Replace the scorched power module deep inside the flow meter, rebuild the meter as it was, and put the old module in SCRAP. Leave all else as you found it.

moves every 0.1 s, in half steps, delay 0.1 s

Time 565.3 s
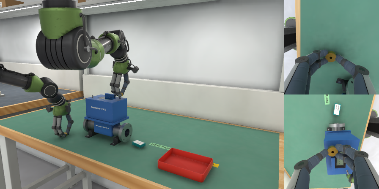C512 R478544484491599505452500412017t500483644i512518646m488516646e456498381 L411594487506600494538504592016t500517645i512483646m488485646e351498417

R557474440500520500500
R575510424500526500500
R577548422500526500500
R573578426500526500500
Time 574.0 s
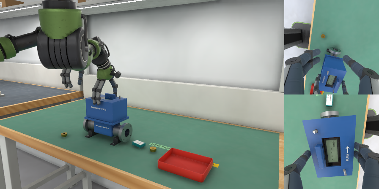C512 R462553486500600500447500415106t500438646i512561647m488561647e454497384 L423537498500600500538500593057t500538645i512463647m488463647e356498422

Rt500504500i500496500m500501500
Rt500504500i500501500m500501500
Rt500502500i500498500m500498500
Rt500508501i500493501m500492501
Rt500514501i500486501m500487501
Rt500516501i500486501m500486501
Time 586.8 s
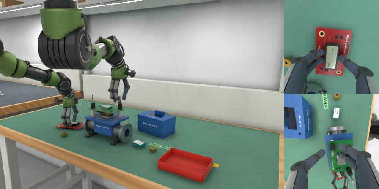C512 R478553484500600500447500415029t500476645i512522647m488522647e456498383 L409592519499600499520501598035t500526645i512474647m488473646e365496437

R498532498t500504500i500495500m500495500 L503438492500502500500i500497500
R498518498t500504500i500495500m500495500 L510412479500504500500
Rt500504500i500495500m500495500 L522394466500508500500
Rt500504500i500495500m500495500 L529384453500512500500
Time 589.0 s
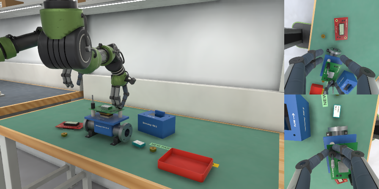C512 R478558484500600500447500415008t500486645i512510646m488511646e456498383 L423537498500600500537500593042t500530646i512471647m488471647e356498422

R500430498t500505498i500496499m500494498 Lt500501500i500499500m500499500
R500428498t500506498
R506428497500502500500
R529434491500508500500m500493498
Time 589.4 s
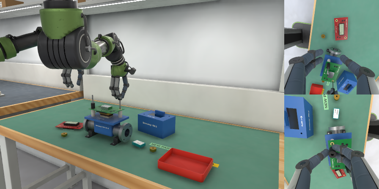C512 R478547484500600500447500415008t500486645i512510646m488512646e456498383 L423537498500600500537500593042t500530646i512471647m488471647e356498422

R557446480500514500500t500505498m500494498
R588476470498522500500t500504498m500495498
R607506464498528500500 L502498496502502500500
R613538462500530500500t500504499i500497499 L513498491502504500500
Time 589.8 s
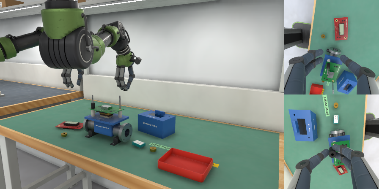C512 R486537482500600501441500419008t500486645i512510646m488511647e457497384 L423537498500600500537500593043t500530646i512471647m488471647e356498422

R611560464500528500500t500505498i500496498m500495498 L526498487500506500500
R607576464500526498500t500506498m500494498 L538500482500508500500
R605580466500526498500t500508498i500495498 L545500477500510500500
R601584465500526498500 L553500474500512500500
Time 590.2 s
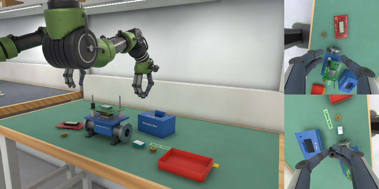C512 R508548475499600500426499432008t500486645i512510646m488511646e460497385 L427537496500600500541500591043t500530646i512471647m488471647e358498424

R596586467500526498500m500493497 L558500470500512500500
R588594470500524498500 L562500469500512498500
R582602473500520498500 L560500469500512498500
R569608476500518498500 L553504474500512498500
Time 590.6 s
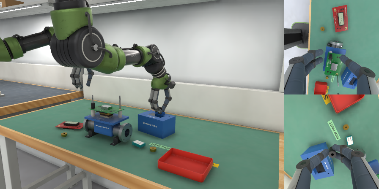C512 R523562470499600500418499443008t500486645i512510646m488511646e463497387 L436537492499600500547500589043t500530646i512471647m488471647e360498425

R557610480500514498500 L545508479500510500500
R542594483500512498500 L530516483498508500500
R530572487500508498500 L519518488
R515540492 L509512493
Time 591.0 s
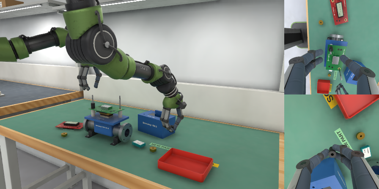C512 R535581466499600500413499451008t500486645i512510646m488511646e470495394 L445539488499600500552500585043t500530646i512471647m488471647e364497427

R506518497 L502506496
Rt500504498i500497499m500495498
R498498500
hold
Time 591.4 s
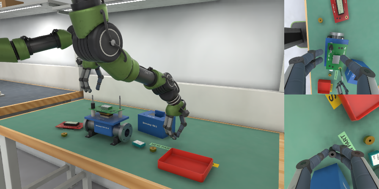C512 R537587465500600500412500453008t500486645i512510646m488511646e472494396 L447541487500600500553500585043t500530646i512471647m488471647e365497427

hold
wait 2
R498496500 L496498500
hold
hold
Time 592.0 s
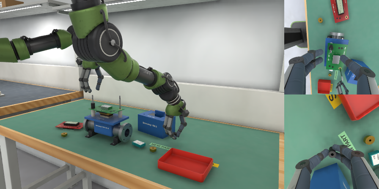C512 R537587465500600500412500453008t500486645i512510646m488511646e472494396 L447541487500600500553500585043t500530646i512471647m488471647e365497427

R498498500
hold
hold
R498518500500500502500 L498524500t500495500i500505500m500505500
R496534500498500502500 L498550500
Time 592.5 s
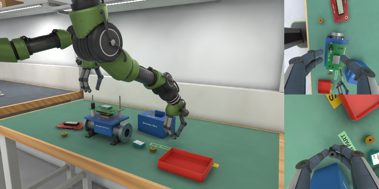C512 R537587466500600500412500453008t500486645i512510646m488511646e473494397 L446541487500600500553500585041t500530646i512471647m488471647e364497427

R498542498 L498566498t500495500i500505500m500505500
R498534498 L498566498t500495500i500505500m500505500
R498520500 L498558498t500495500i500505500m500505500
L496552500t500495500i500505500m500505500
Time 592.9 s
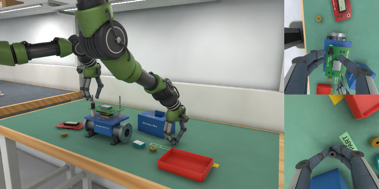C512 R537594466499600499412499453008t500486645i512510646m488511646e475492400 L447552487500600499553501585030t500524646i512477647m488477647e364497427

L496542498t500495500i500505500m500505500
Rt500506498i500496499 L496532498t500495500i500505500m500505500
Ri500496498 L498518498t500495500i500505500m500505500
Rt500507497i500495498m500494498 Lt500495500i500506500m500505500
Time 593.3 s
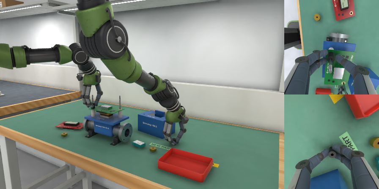C512 R537594466499600499412499453008t500486645i512510646m488511646e476492401 L446559487500600500553501585018t500518646i512483647m488483647e364497427

Lt500495500i500506500m500505500
Lt500495500i500506500m500505500
Lt500499500i500501500m500501500
Lt500496498i500503498m500503499
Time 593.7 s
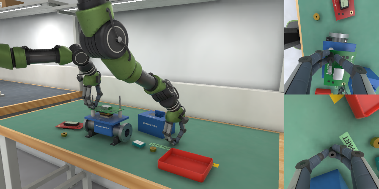C512 R537594466499600499412499453007t500486644i512510646m488511646e476492401 L446560487500600500553500585010t500514646i512487648m488487647e364497427

L498500500t500493496i500505497m500505497
Rt500505499i500496499m500496499 L498496500t500491496i500507497m500507497
R498498498t500502500i500499500m500498500 L498482500
Rt500499500i500501500m500501500 L498464498
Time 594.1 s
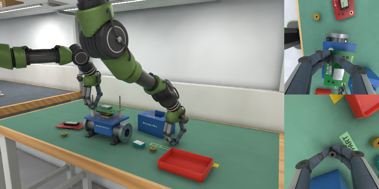C512 R537594466499600499412499453008t500486645i512510646m488511646e476492401 L446559487500600500553500585008t500513645i512488646m488487646e364497427

R498498498t500498500i500502500m500502500 L498450498
R498496498t500497500i500503500m500504500 L498442498
R498490498t500496500i500505500m500504500 L498440500
R498478498t500487500i500515500m500514500 L498440500
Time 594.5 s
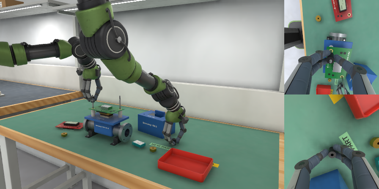C512 R537594466499600499412499453014t500482645i512513646m488514646e475492400 L446550487500600500553500585008t500513645i512488646m488487646e364497427

R498458498t500480500i500522500m500521500 L490442499
R496436500t500482500i500521500m500521500 L482444498500498500500
R483412504500498500500t500489500 L464450498500494500500
R465394508500494500500 L446458500500490500500
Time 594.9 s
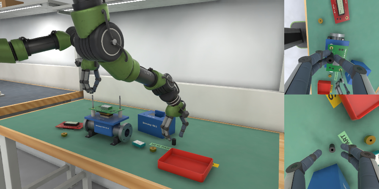C512 R537586466499600499412499453052t500464645i512534647m488534647e473493397 L445541487500600500552500585008t500513645i512488646m488487646e363497426

R444386512500490500500 L421474501500486500500
R430386516500486500500 L407494502500482500500
R417392521500484500500 L405526501500482500500
R409396524500482500500 L413554500500484500500
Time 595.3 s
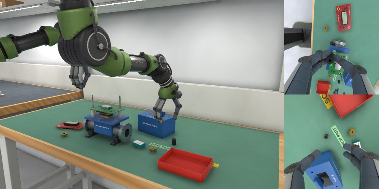C512 R526564469500600499415499447059t500462645i512537646m488538646e464497388 L430538488501600500543500590008t500513645i512488646m488487646e354498420

R403404525500480502500 L426576500500486502500
R399410525500480502500 L432586500500486502500
R394416526500480502500 L436590499502486500500
R390424528500478500500 L438590499502488500500
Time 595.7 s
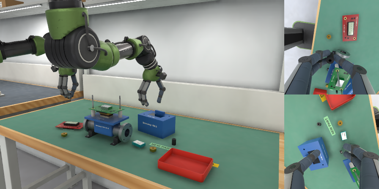C512 R510550473500600499422499438059t500462645i512537646m488538646e460497385 L418550488500600499536501593008t500513645i512488646m488487646e348498415

R382436529500476500500 L438590499502488500500
R378448530500476500500 L440590499500488500500
R372466532502474502500 L438590499500488500500
R369480534502474502500 L440588499500488500500
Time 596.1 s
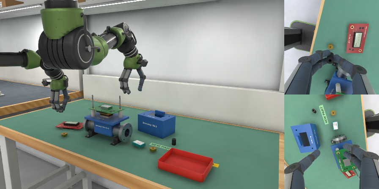C512 R490539478501600499431500428059t500462645i512537646m488538646e457498383 L408567488500600499529501596008t500513645i512488646m488487646e344497410

R370492532502474502500 L444584500502490500500
R378500530500476502500 L448578500502490500500
R405514523500480502500 L456566499502492500500
R436526515 L466550498500494500500
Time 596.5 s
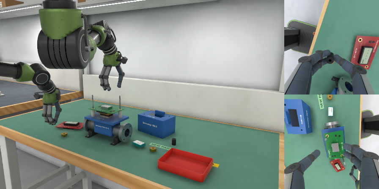C512 R468538484500600500443500418059t500462645i512537646m488538646e455497384 L398581489500600500523500597008t500513645i512488646m488487646e344496407

R469522507502494500500 L478530498500496500500
R488512501
hold
hold
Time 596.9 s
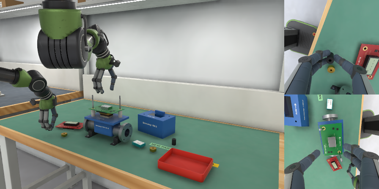C512 R462541485500600500446501416059t500462645i512537646m488538646e454497385 L394587488500600500521500598008t500513645i512488646m488487646e345496407

hold
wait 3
L502498498
hold
hold
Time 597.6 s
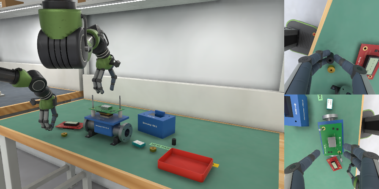C512 R462541485500600500446501416059t500462645i512537646m488538646e454497385 L394587488500600500521500598008t500513645i512488646m488487646e344496407

hold
R500524498t500504500i500496500m500496500 L500520500498500500500
R500550498t500505500i500495500m500495500 L500538502494500499500
R500566496m500495500 L500544502
R500564498t500505500i500495500m500495500 L500534500
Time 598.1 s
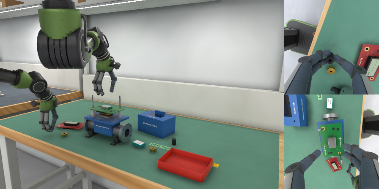C512 R462546485500600500446500416052t500465645i512534646m488534647e454497384 L395591489500600498521502598008t500513645i512488646m488487646e347497410

R500558498t500504500i500495500m500495500 L498520498
R498552496t500505500i500495500m500495500 Lm500507497
R498540496t500504500i500495500m500495500
R498530496t500504500i500495500m500495500
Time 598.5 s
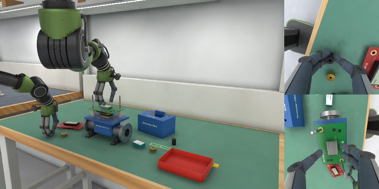C512 R462557485500600500446500416042t500470645i512529646m488529647e454497384 L394594489500600497521503598007t500513645i512488646m488487646e347497411

R500518498t500504500i500495500m500495500
Rt500504500i500495500m500495500
Rt500504500i500495500m500495500
Rt500504500i500495500m500495500
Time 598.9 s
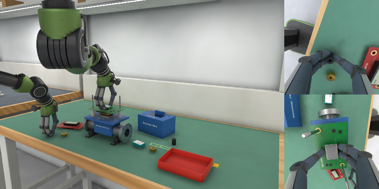C512 R462560485500600500447501416031t500475645i512523646m488523647e454497384 L394594489500600497521503598007t500513645i512488646m488487646e347497411

Rt500504500i500495500m500495500
Rt500500501i500499500m500499500
Rt500503499i500498499m500497499
R500496500t500507497i500495498m500494498 Lt500495498i500504499m500505498
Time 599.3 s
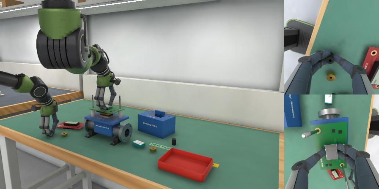C512 R462560485500600500446501416028t500476646i512521647m488522647e454497384 L394594489500600497521503598007t500513645i512488646m488487646e347497411

R500480500t500512495i500491497m500491497 Lt500498499i500501499m500502499
R500460500t500514495i500489496m500489496 Lt500501500i500499500m500499500
R500444498i500488496m500487496 Lt500502500i500498500m500498500
R500438498 L500498498t500503500i500497500m500497500
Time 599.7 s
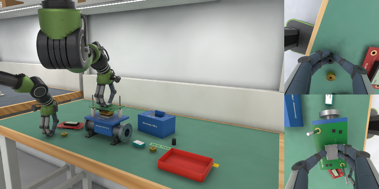C512 R462556485500600500446500416025t500479644i512521646m488521647e454497384 L394594489500600497521503598010t500514645i512487646m488486646e347497411

R500436498 L500492498t500504500i500495500m500496500
R500434498 L500480498t500512500i500487500m500488500
R503434492 L500460498t500520500i500480500m500480500
R508438485 L502440498t500521500i500479500m500480500
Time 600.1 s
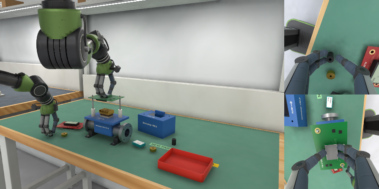C512 R462544485500600501447501415025t500479644i512521646m488521647e454497384 L394591489500600497521503598033t500526645i512476646m488475646e346497409

R516444468500502502500 L518418498500504500500t500515500i500485500m500486500
R524454450498504500500 L537402496500506500500
R537470426500508500500 L557392494500508500500
R547484409500508500500 L569392494500510500500
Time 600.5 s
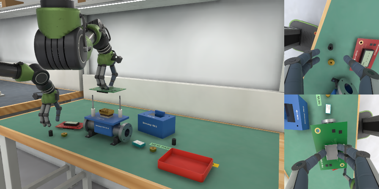C512 R466535478500600500445500417025t500479644i512521646m488521647e455498378 L400576489500600497523503597061t500540645i512461646m488462646e344496407

R554494397500510500500 L577392495500512500500
R554498393500510500500 L579392493500512500500
R554506393500510500500 L581394493500512500500
R554514395500510500500 L583396495502512500500
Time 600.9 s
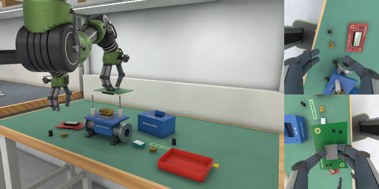C512 R474535462500600501440500420025t500479644i512521646m488521647e454498366 L412559488500600498529502596062t500540645i512461646m488461646e345497411

R549530401498510498500 L589402494502514498500
R544548410498510498500 L597412495500516498500
R537570424 L610432492500518500500
R531588437500506500500 L619450493500518500500
